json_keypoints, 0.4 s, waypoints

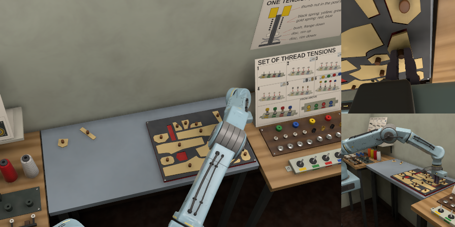R 580 -444 37, 0 -1 -100, -12 -99 1, 10. Base. Camera -263 146 1343, 59 -22 -78, -29 -95 5
{"arm": {"points": [579.9, -443.4, 156.6, 582.0, -429.1, 36.5, 578.3, -459.1, 36.7]}, "base": [0.0, 0.0, 0.000]}

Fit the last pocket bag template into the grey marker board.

{"arm": {"points": [579.8, -443.4, 146.6, 581.4, -433.9, 26.6, 578.9, -454.3, 26.7]}, "base": [0.0, -0.4, 0.000]}
